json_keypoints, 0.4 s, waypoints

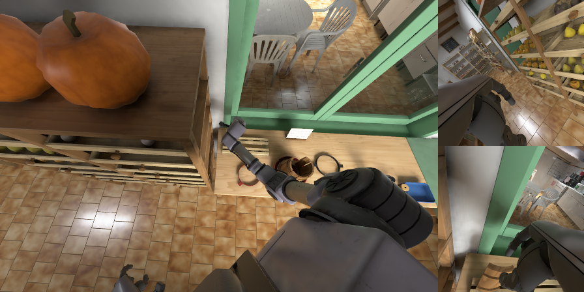R 488 -399 193, 17 11 -98, 37 -93 -3, 15, tips 15 25 124, 22 68 125, 5 43 74, -11 40 66, -27 38 59. L 230 349 318, 16 7 -98, -89 -42 -17, 34, tips 15 -12 124, 23 -80 125, 5 -43 74, -11 -40 66, -27 -38 60. Base. Head -41 68. Camera 203 -38 1011, 28 -25 -93, -66 -75 0
{"right": {"points": [466.8, -411.8, 310.2, 481.2, -382.7, 193.3, 494.4, -415.6, 192.1], "thumb": [14.6, 24.9, 124.3], "index": [22.3, 67.5, 125.2], "middle": [5.0, 43.1, 73.8], "ring": [-11.3, 40.2, 65.9], "little": [-27.0, 37.5, 59.3]}, "left": {"points": [211.0, 340.1, 436.7, 205.5, 337.8, 313.8, 253.9, 360.3, 323.2], "thumb": [15.2, -12.5, 124.1], "index": [23.5, -80.0, 125.3], "middle": [5.0, -43.4, 74.2], "ring": [-11.3, -40.0, 66.0], "little": [-27.0, -37.5, 59.7]}, "base": [0.0, 0.0, 0.000], "head": [-0.724, 1.187]}

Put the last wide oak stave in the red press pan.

{"right": {"points": [467.6, -410.4, 281.4, 482.9, -384.0, 164.4, 494.0, -411.5, 163.4], "thumb": [15.6, 28.0, 123.8], "index": [22.3, 65.0, 124.7], "middle": [5.0, 43.3, 73.5], "ring": [-11.4, 40.2, 66.0], "little": [-27.5, 38.3, 59.0]}, "left": {"points": [211.0, 340.1, 436.7, 205.5, 337.8, 313.8, 253.9, 360.4, 323.2], "thumb": [15.3, -12.6, 124.2], "index": [23.6, -80.5, 125.8], "middle": [5.0, -43.1, 73.4], "ring": [-11.5, -40.0, 65.5], "little": [-27.0, -37.5, 59.8]}}
